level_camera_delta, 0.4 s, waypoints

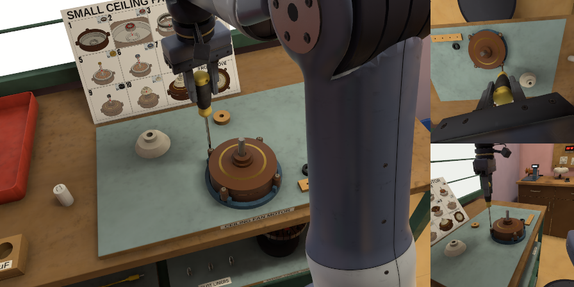R -58 435 539, 0 100 0, -89 0 -45, 33. Base. Camera 674, -6 73 68, 100 8 0

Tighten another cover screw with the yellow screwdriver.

R501500501500390499491
